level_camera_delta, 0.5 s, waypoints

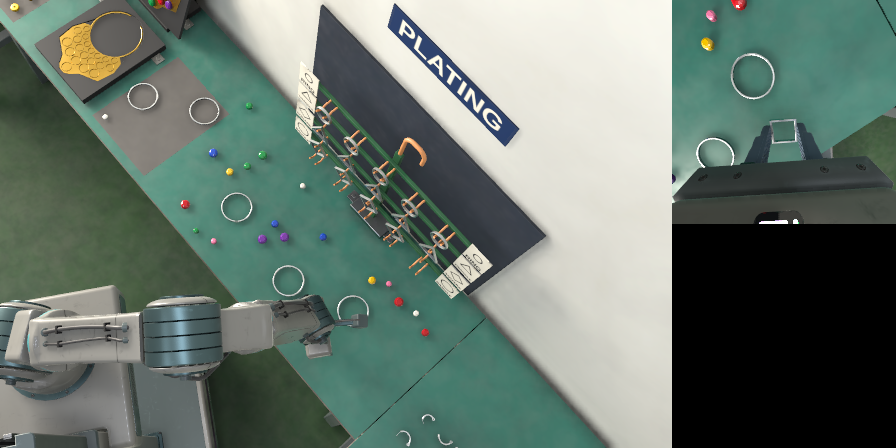R 99 1446 221, 14 99 4, 16 2 -99, 36. Base. Camera 1485, 9 95 30, 100 -9 0

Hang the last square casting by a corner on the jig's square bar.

R551447557536514442489 B500500500
